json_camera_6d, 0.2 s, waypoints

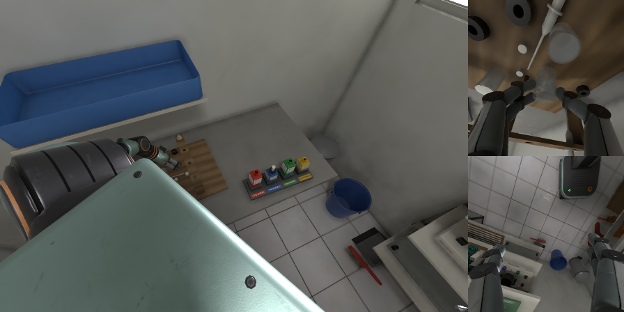R 517 358 368, 0 57 82, -77 -53 37, 126, tips 0 -75 146, 12 74 147, -12 74 147. L -289 30 952, 31 29 91, -75 -51 42, 29, tips 0 23 145, 12 -23 146, -12 -23 146. Base. Head 40 55. Camera 875, 0 -57 -82
{"right": {"position": [0.517, 0.358, 0.368], "rotation": [-0.641, 0.628, -0.440, -0.767, -0.526, 0.366], "gripper": 0.126, "thumb": [0.000, -0.075, 0.146], "index": [0.012, 0.074, 0.147], "middle": [-0.012, 0.074, 0.147]}, "left": {"position": [-0.289, 0.030, 0.952], "rotation": [-0.580, 0.812, -0.062, -0.755, -0.507, 0.416], "gripper": 0.029, "thumb": [0.000, 0.023, 0.145], "index": [0.012, -0.023, 0.146], "middle": [-0.012, -0.023, 0.146]}, "base": [0.000, 0.000, 0.000], "head": [0.696, 0.961]}

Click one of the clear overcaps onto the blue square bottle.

{"right": {"position": [0.517, 0.358, 0.368], "rotation": [-0.641, 0.628, -0.441, -0.767, -0.527, 0.365], "gripper": 0.126, "thumb": [0.000, -0.075, 0.146], "index": [0.012, 0.074, 0.147], "middle": [-0.012, 0.074, 0.147]}, "left": {"position": [-0.270, 0.065, 0.913], "rotation": [-0.669, 0.717, -0.195, -0.687, -0.496, 0.531], "gripper": 0.014, "thumb": [0.000, 0.004, 0.138], "index": [0.012, -0.008, 0.141], "middle": [-0.012, -0.007, 0.142]}, "base": [0.000, 0.000, 0.000], "head": [0.694, 0.961]}
